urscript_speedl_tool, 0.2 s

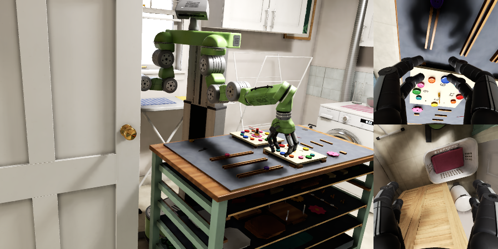R -515 442 1807, 0 100 0, 29 0 -96, 126, tips 18 -74 147, 18 74 147, -18 74 147, -18 -74 147. L 429 443 1248, 13 98 13, -67 -1 74, 43, tips 18 30 146, 18 -29 147, -18 -29 147, -18 30 146. Base. Camera 522, 2 27 96, 100 -6 0

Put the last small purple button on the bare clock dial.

speedl(in_tool([0.000, 0.000, 0.000, 0.00, 0.00, 0.00]), a=5) # right
rq_move(0) # right
set_thumb([0.000, 0.000, 0.000]) # right
set_index([0.000, 0.000, 0.000]) # right
set_middle([0.000, 0.000, 0.000]) # right
set_ring([0.000, 0.000, 0.000]) # right
speedl(in_tool([0.232, -0.002, 0.000, 0.01, -0.02, 0.00]), a=5) # left
rq_move(168) # left
set_thumb([0.000, 0.000, 0.000]) # left
set_index([0.000, 0.000, 0.000]) # left
set_middle([0.000, 0.000, 0.000]) # left
set_ring([0.000, 0.000, 0.000]) # left
set_base([0.000, 0.000, 0.00])
